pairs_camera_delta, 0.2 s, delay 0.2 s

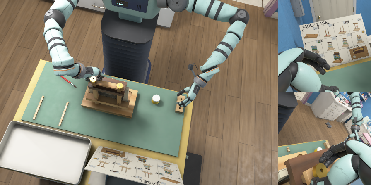R -202 -60 1093, -8 41 91, 96 -22 18, 29, tips 13 19 105, 20 61 105, 6 60 105. L 194 31 1201, -68 35 65, 5 -85 52, 34, tips 12 -16 104, 20 -62 105, 6 -63 105. Base. Camera 1312, 9 -40 -91

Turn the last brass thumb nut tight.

R: position x=-2 y=-1 z=+0 rotation rx=-2.4 ry=+11.9 rz=+28.6 grip=-5 thumb thumb_x=+0 thumb_y=+0 thumb_z=+0 index index_x=+0 index_y=-5 index_z=+0 middle middle_x=-1 middle_y=-2 middle_z=+0 | L: position x=-1 y=-1 z=+0 grip=+1 thumb thumb_x=+0 thumb_y=+0 thumb_z=+0 index index_x=+0 index_y=+1 index_z=+0 middle middle_x=+0 middle_y=+0 middle_z=+0 | base forward=+0 left=+0 turn_left=+0.0
